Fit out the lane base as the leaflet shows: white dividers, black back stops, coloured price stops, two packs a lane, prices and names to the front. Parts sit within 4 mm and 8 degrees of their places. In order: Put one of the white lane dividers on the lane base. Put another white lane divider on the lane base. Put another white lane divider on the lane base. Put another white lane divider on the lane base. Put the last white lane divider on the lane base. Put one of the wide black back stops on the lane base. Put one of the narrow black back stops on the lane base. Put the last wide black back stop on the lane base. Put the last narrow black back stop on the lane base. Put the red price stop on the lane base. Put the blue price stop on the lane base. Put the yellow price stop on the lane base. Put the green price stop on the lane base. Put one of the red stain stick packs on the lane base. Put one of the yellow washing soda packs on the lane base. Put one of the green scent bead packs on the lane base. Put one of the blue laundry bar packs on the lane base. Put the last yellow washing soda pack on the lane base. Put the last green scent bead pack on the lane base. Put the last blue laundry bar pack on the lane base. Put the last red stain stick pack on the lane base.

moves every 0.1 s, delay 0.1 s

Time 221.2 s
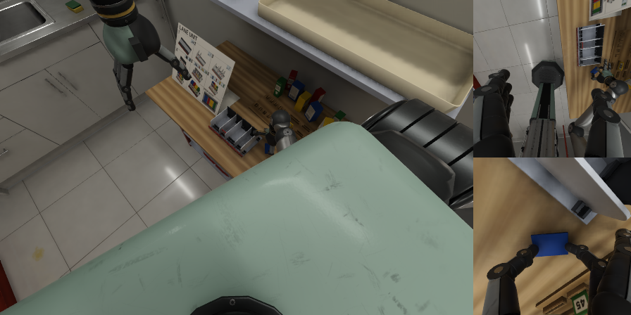C566 R544700352501600503506497600041t500469644i523595635m500528646r477595635e548634260 L452578329500600501585500552126t500576645i523426647m500426647r477426647e414492264 E469566

Rt500506499i500493504m500490497r500493505
Rt500507499i500493504m500488497r500493504
Ri500493504m500487497r500497502
Rt500508499i500494504r500496503
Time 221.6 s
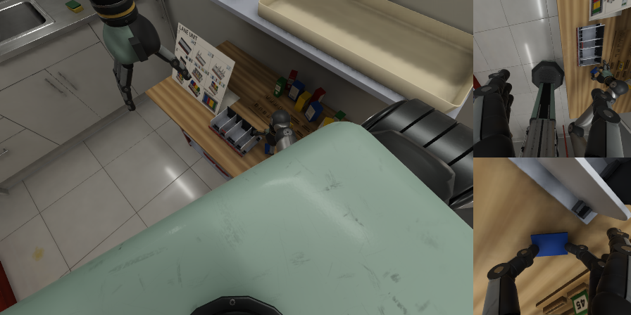C566 R544700352501600503506497600041t500470644i523587640m500528646r477588640e548634260 L452578329500600501585500552126t500576645i523426647m500426647r477426647e414492264 E469566

Ri500494503r500494503
Ri500493503r500497502
R500498499
R500496499i500497502r500499501
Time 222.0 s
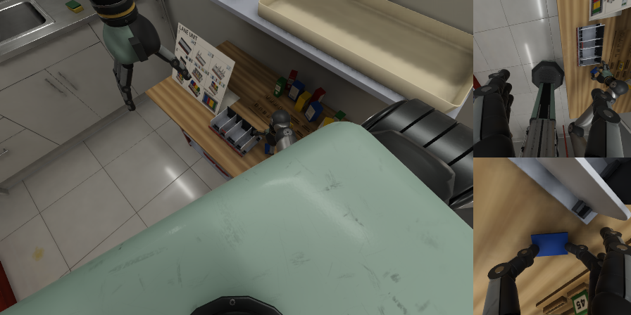C566 R544700352501600503506497600041t500470645i523579644m500528646r477585642e548634260 L452578329500600501585500552126t500576645i523426647m500426647r477426647e414492264 E469566

R500493499t500508498r500499500
R500491499r500500499
R500489498
R500486498r500497501
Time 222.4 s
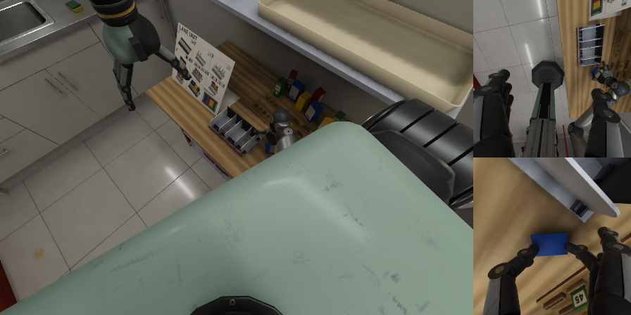C566 R544696352501600503506497600041t500469645i523578645m500528646r477584642e548634259 L452578329500600501585500552126t500576645i523426647m500426647r477426647e414492264 E469566

R498481492501500500500r500494503
R495476482502498501500
R489475472503495501500
R481476468504493501500
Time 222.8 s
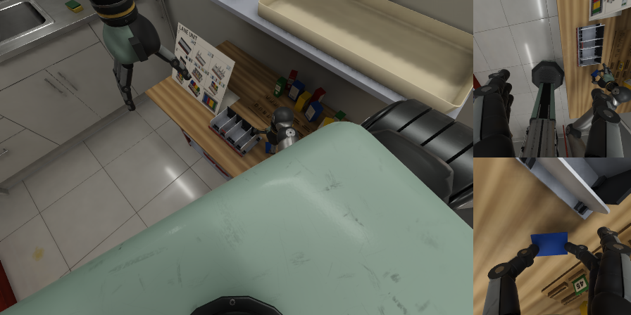C566 R542687345500600506502494600041t500469645i523578645m500528646r477579645e547633251 L452578329500600501585500552126t500576645i523426647m500426647r477426647e414492264 E469566

R471480470502490501500
R462484477500487500500
R454488486499485500500
R449493493498484500500
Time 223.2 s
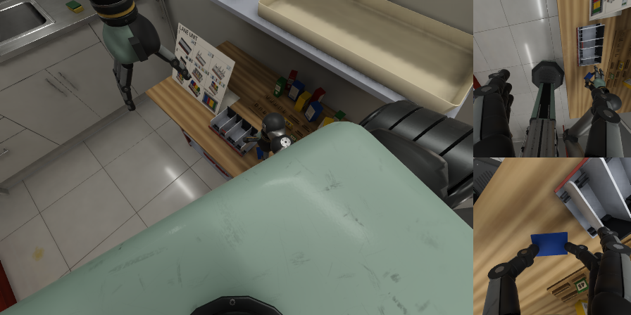C566 R525680336498600507484493598041t500469645i523578645m500528646r477579645e551631245 L452578329500600501585500552126t500576645i523426647m500426647r477426647e414492265 E469566

R446497499497484500500
R446499504498484500500
R445501507498484500500
R447504509499485500500
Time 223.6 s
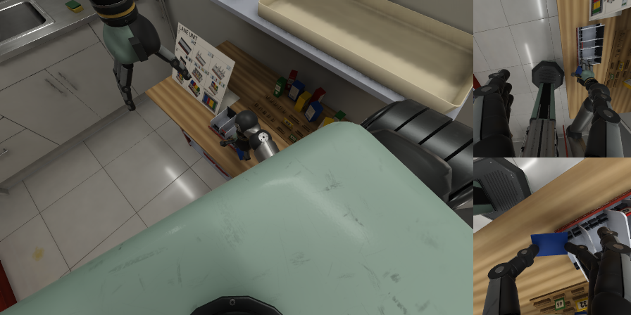C566 R502680337498600503461497592041t500469645i523578645m500528646r477579645e547633257 L452578329500600501585500552126t500576645i523426647m500426647r477426647e414492264 E469566

R447507512499486500500
R448510514500486500500
R450512515500487500500
R450515515500487500500
